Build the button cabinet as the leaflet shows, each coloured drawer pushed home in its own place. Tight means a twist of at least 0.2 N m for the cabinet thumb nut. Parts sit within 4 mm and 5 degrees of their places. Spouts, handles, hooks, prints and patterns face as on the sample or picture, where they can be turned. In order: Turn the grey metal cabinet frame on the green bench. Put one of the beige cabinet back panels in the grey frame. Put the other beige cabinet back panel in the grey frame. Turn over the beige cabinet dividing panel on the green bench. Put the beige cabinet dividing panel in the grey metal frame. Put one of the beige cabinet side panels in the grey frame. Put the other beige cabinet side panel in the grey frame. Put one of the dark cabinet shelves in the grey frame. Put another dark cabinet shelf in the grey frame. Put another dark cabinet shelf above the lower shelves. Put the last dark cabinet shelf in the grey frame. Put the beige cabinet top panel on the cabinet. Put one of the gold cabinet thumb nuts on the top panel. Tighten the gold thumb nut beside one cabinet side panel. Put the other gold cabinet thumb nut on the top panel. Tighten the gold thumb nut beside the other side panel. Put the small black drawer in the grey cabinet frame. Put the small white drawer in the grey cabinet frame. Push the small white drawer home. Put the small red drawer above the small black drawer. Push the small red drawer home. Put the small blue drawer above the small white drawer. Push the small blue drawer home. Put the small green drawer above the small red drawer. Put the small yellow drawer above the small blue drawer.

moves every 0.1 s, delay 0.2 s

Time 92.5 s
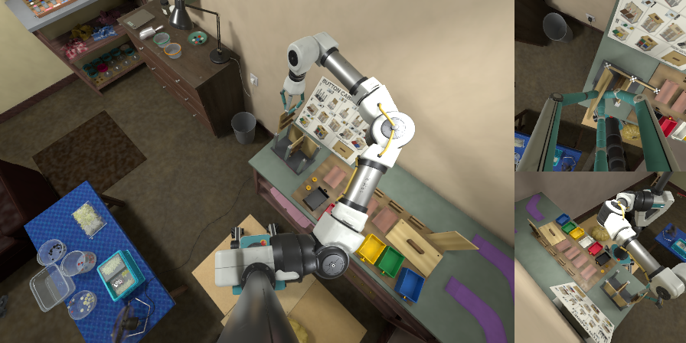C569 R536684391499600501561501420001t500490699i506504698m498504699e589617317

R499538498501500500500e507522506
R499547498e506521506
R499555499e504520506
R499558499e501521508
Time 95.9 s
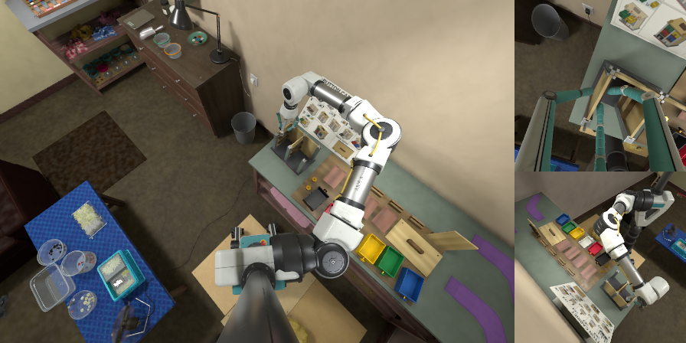C569 R536721391499600502561502420031t500478700i519511699m481511700e592629321

R532452477500507500500
R547453468499510500500
R558456461499513500500e549492459
R562457458499514500500
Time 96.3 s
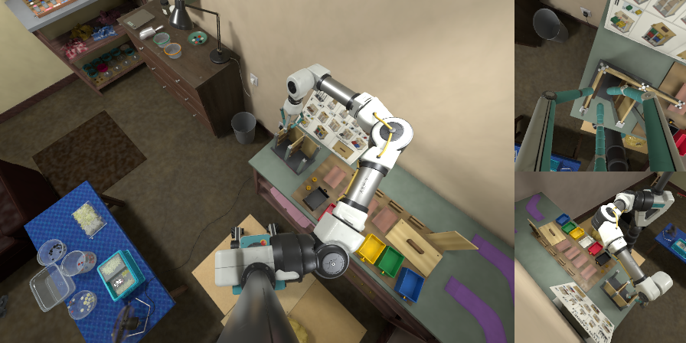C569 R541709388499600502558502418031t500478700i519511699m481511700e596623316

R564458457499514499500
R564459457499514499500
R564461456499514499500
R565464455498514500500e540514452
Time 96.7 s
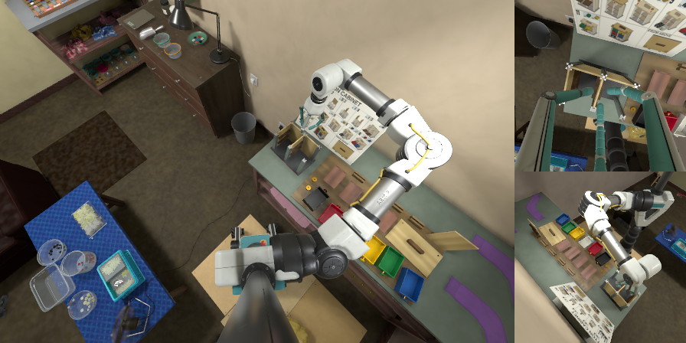C569 R560695376499600502545502411031t500478700i519511699m481511700e612619301

R566467455498514500500e538520452
R567471454499514499500e535524453
R568474453499515499500e532528454
R569478452499515499500e529533455
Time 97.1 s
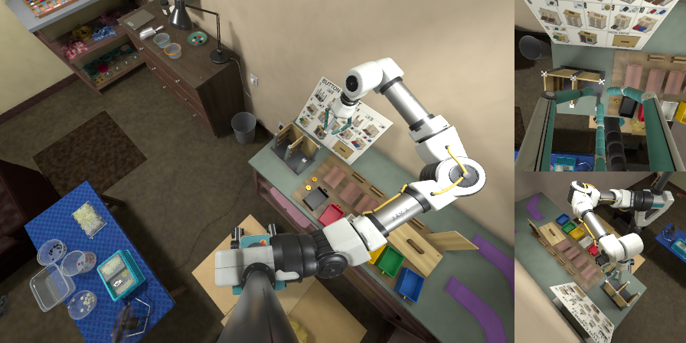C569 R581683363499600501531501405031t500478700i519511699m481511700e626621284

R570483452499515499500e526538457
R569488453499514499500
R556492461499512499500
R541496470499509499500e509518477
